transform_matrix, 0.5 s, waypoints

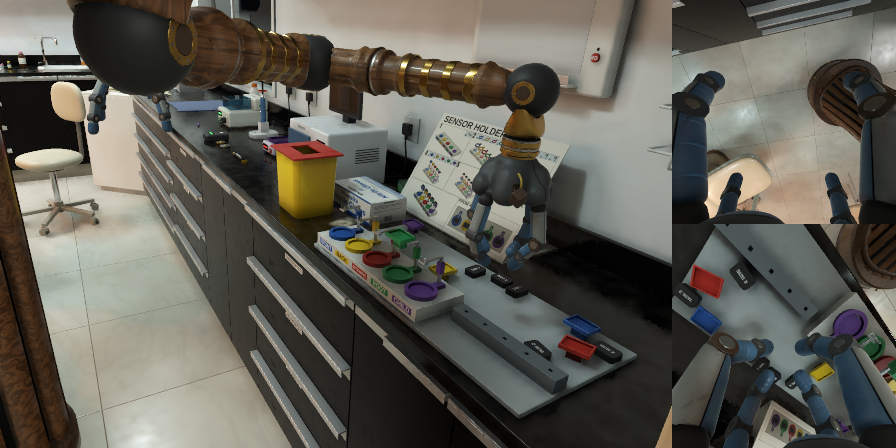R 496 -622 132, 2 1 -100, 55 83 2, 47, tips 0 -33 179, 33 0 179, 0 33 179, -33 0 179. L 508 267 263, 0 0 -100, 0 -100 0, 195, tips 0 110 179, 110 0 179, 0 -110 179, -110 0 179. Base. Camera -336 -696 506, 83 40 -39, 45 -89 4
right matrix: -0.832 0.554 0.019 0.496 0.554 0.832 0.013 -0.622 -0.009 0.022 -1.000 0.132; gripper: 0.047; thumb: 0.000 -0.033 0.179; index: 0.033 0.000 0.179; middle: 0.000 0.033 0.179; ring: -0.033 0.000 0.179
left matrix: 1.000 0.000 -0.001 0.508 0.000 -1.000 0.000 0.267 -0.001 0.000 -1.000 0.263; gripper: 0.195; thumb: 0.000 0.110 0.179; index: 0.110 0.000 0.179; middle: 0.000 -0.110 0.179; ring: -0.110 0.000 0.179
base: 0.000 0.000 0.000

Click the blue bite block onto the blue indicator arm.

right matrix: -0.833 0.553 0.016 0.507 0.553 0.833 0.017 -0.777 -0.004 0.023 -1.000 0.088; thumb: 0.000 -0.034 0.179; index: 0.034 0.000 0.178
left matrix: 1.000 0.000 -0.001 0.508 0.000 -1.000 0.000 0.265 -0.001 0.000 -1.000 0.264
